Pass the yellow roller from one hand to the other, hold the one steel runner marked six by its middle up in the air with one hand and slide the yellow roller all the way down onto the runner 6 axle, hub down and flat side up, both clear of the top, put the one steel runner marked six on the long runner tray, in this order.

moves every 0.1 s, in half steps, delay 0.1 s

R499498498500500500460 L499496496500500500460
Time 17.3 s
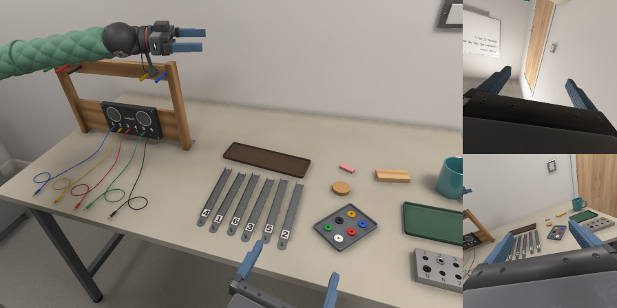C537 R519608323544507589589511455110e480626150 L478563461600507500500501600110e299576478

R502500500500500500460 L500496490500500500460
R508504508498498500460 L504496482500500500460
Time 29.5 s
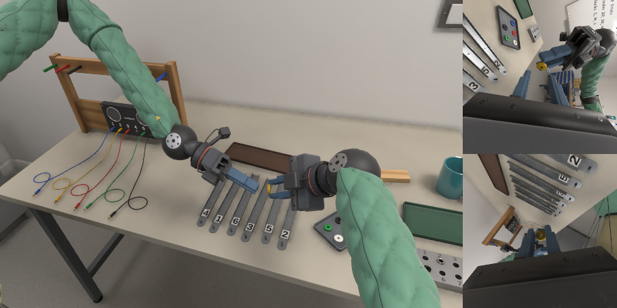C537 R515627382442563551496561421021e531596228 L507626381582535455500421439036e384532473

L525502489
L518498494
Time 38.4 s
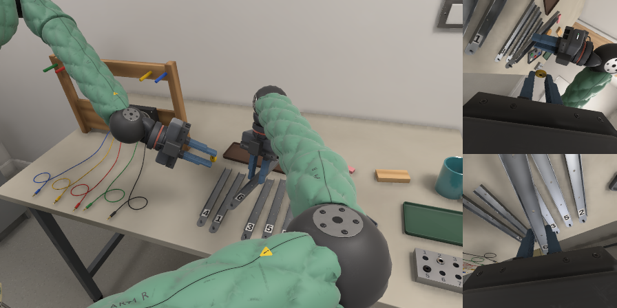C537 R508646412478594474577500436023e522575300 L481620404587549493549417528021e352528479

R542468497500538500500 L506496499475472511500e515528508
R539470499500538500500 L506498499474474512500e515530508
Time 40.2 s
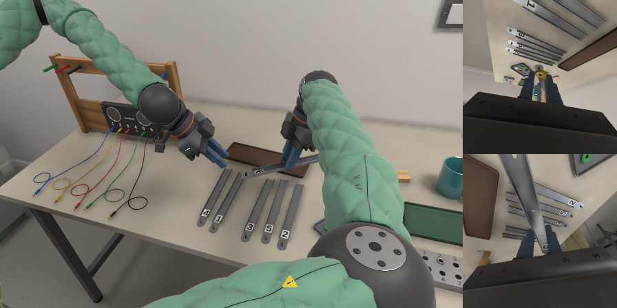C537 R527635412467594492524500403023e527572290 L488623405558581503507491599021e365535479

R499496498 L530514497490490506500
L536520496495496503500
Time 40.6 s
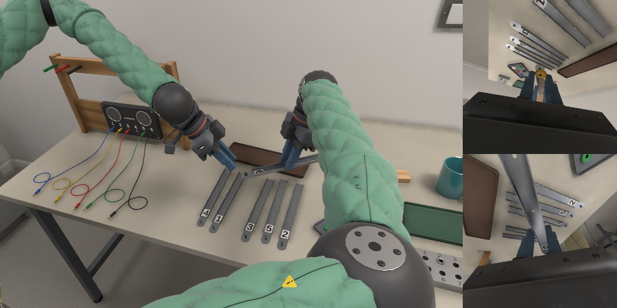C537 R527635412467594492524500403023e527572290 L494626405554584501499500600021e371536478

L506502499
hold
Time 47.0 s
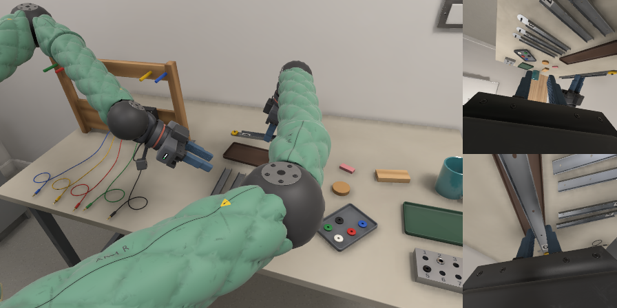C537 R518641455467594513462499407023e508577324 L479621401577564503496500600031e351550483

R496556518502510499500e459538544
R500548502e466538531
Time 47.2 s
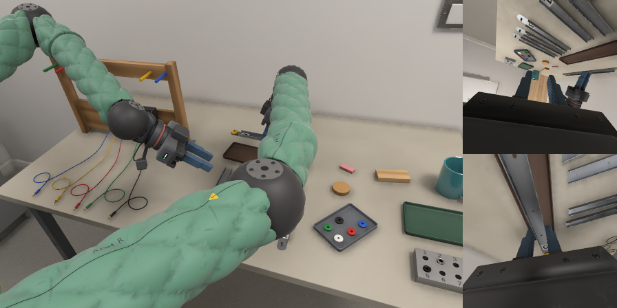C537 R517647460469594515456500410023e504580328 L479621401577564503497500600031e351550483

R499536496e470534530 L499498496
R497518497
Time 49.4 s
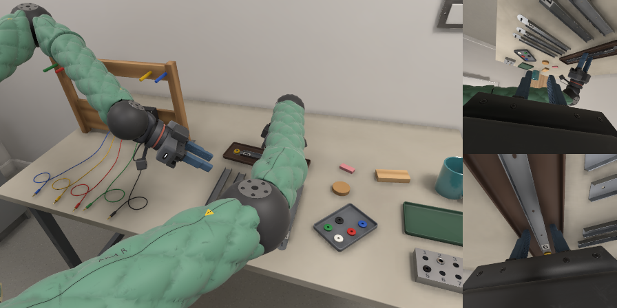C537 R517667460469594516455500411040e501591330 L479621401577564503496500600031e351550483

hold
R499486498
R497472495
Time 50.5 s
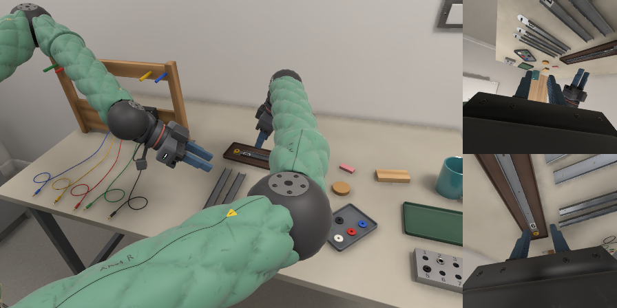C537 R513643452469594516454500411040e512578318 L479621401577564503497500600031e351550483

R496488491
hold
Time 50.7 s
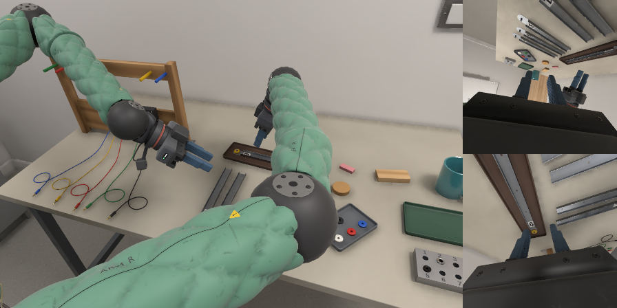C537 R512642451469594516454500411040e513577317 L479621401577564503497500600031e351550483

hold
hold
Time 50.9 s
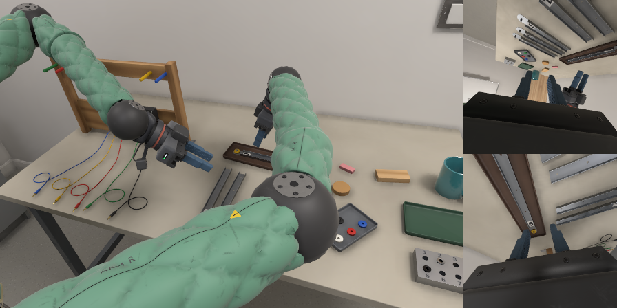C537 R512642451469594516454500411040e513577317 L479621401577564503497500600031e351550483

hold
hold
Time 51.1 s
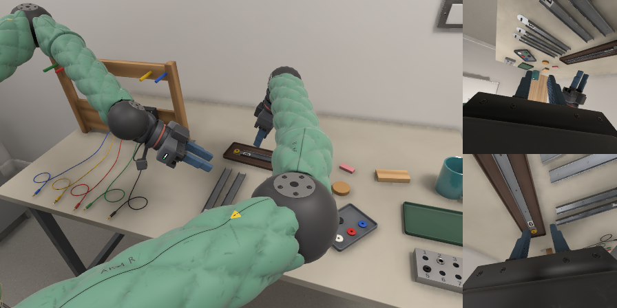C537 R512642451469594516454500411040e513577316 L479621401577564503497500600031e351550483

hold
hold
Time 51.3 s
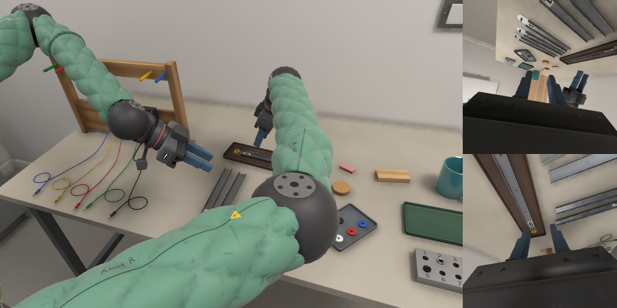C537 R512642451469594516454500411040e513577316 L479621401577564503497500600031e351550483

R499496498
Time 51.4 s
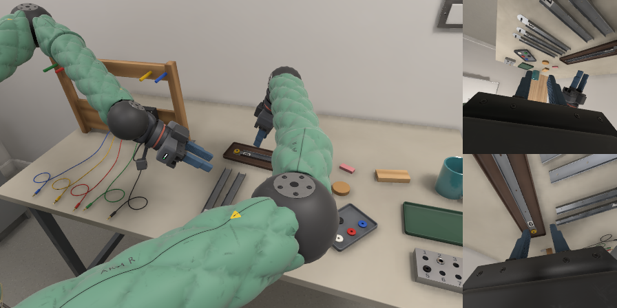C537 R512642451469594516454500411040e513577316 L479621401577564503497500600031e351550483

done
